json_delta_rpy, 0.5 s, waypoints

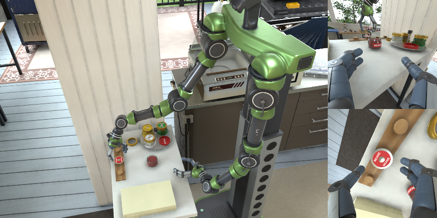R 662 -280 936, -1 -1 -100, -90 -44 2, 80, tips 0 -49 146, 12 48 146, -12 48 147. L 332 -93 898, 68 -74 -1, -74 -68 -2, 88, tips 0 53 145, 12 -52 147, -12 -52 147. Base. Camera 764 1059 2336, -23 -74 -63, -94 33 -5

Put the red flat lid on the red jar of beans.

{"right": {"position": {"x": 1.2, "y": -0.9, "z": -31.9}, "rotation": {"roll": 0.0, "pitch": -0.1, "yaw": 0.0}, "grip": 0.53, "thumb": {"thumb_x": 0.0, "thumb_y": 9.8, "thumb_z": -1.0}, "index": {"index_x": 0.0, "index_y": -8.0, "index_z": 0.0}, "middle": {"middle_x": 0.0, "middle_y": -8.5, "middle_z": 0.0}}, "left": {"position": {"x": -0.2, "y": 0.0, "z": 0.1}, "thumb": {"thumb_x": 0.0, "thumb_y": -0.1, "thumb_z": 0.1}, "index": {"index_x": 0.0, "index_y": -0.2, "index_z": 0.3}, "middle": {"middle_x": 0.0, "middle_y": -0.7, "middle_z": 0.3}}}
